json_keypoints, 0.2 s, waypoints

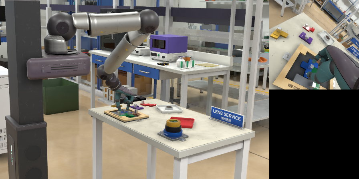R 444 148 34, 6 3 -100, 100 5 6, 19, tips 15 22 125, 15 66 126, 7 45 71, -10 41 64, -21 39 58. Base. Camera -517 -1449 544, 53 82 -22, 84 -53 2
{"arm": {"points": [436.9, 144.9, 153.9, 424.8, 147.0, 33.0, 463.4, 148.9, 35.4], "thumb": [15.5, 21.7, 124.7], "index": [15.3, 66.2, 125.8], "middle": [6.6, 44.6, 70.6], "ring": [-10.3, 41.0, 64.0], "little": [-21.3, 38.9, 57.5]}, "base": [0.0, 0.0, 0.000]}

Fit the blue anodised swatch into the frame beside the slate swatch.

{"arm": {"points": [455.8, 157.4, 187.0, 444.5, 158.3, 66.3, 479.7, 160.1, 68.1], "thumb": [15.5, 26.3, 124.7], "index": [14.9, 66.5, 125.3], "middle": [6.6, 44.6, 72.6], "ring": [-10.3, 40.7, 64.7], "little": [-20.9, 39.1, 58.9]}, "base": [0.0, 0.1, 0.000]}
